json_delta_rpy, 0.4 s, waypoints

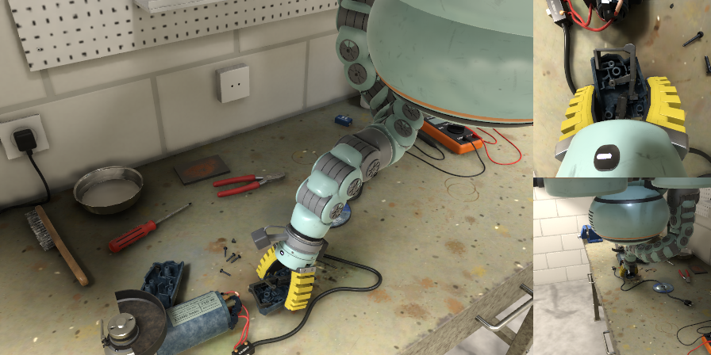R 64 309 19, -1 42 -91, 100 2 -1, 58. Camera -383 631 667, 67 -44 -59, -55 -84 0

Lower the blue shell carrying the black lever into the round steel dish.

{"arm": {"position": {"x": 0.2, "y": 0.1, "z": 18.0}, "rotation": {"roll": 0.1, "pitch": 0.0, "yaw": 0.0}, "grip": 0.55}}
